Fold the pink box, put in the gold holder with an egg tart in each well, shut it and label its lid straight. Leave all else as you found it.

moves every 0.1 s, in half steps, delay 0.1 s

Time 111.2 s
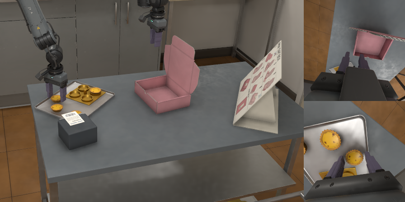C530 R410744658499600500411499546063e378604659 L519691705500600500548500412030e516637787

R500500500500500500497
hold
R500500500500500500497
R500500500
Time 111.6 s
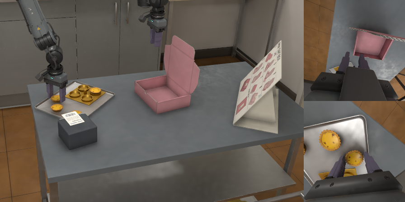C530 R410744658499600500411499546057e379605659 L519691705500600500548500412030e516637787

R500500500500500500497
hold
hold
R500496500500500500497
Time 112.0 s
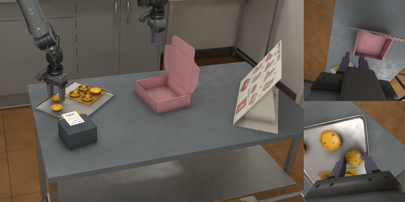C530 R410744658499600500411499546052e379605659 L519691705500600500548500412030e516637787

R500490500
R503468503
R508450506500500500497
R527458521
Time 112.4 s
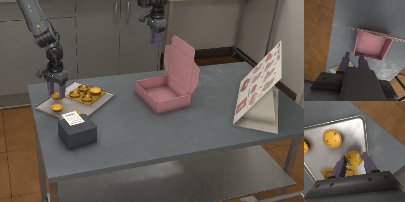C530 R411739659499600500411499546049e377602659 L519691705500600500548500412030e516637787

R550476533e495500518
R563490545501500499497e506518527
R560502545
R554514538
